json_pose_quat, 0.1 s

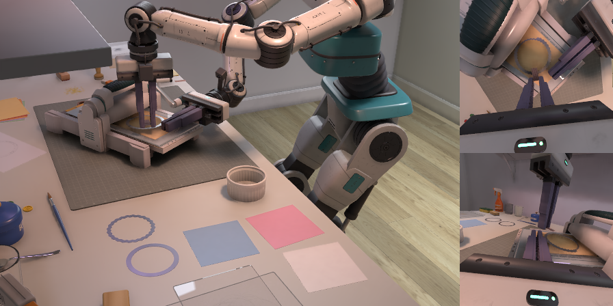R 553 259 76, 74 67 -3, 67 -74 0, 4. L 604 276 97, 0 0 -100, -100 -7 0, 15. Camera 608 1584 698, -14 -87 -47, -99 15 1
{"right": {"position": [0.553, 0.259, 0.076], "rotation": [0.249, -0.668, -0.258, -0.652], "gripper": 0.004}, "left": {"position": [0.604, 0.276, 0.097], "rotation": [0.001, -0.733, 0.681, 0.000], "gripper": 0.015}}

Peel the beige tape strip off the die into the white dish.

{"right": {"position": [0.553, 0.258, 0.067], "rotation": [0.246, -0.677, -0.261, -0.643], "gripper": 0.007}, "left": {"position": [0.605, 0.276, 0.110], "rotation": [-0.001, -0.733, 0.681, 0.001], "gripper": 0.013}}
